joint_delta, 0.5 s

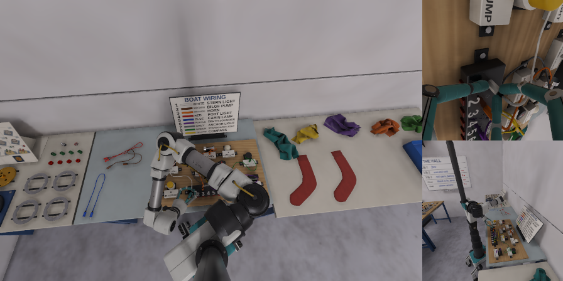R joints 89 -13 -127 113 -100 99 9, 266 -63 49, 34 -59 -74, 39 -63 68, 15, tips 0 -13 200, 8 13 199, -8 12 199. Torso joints 447. Base. Camera 30 -39 1101, 38 -27 -88, -59 -81 0

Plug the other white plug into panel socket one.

R507511502511497493497487t500500500i499499500m502499500 B500500500
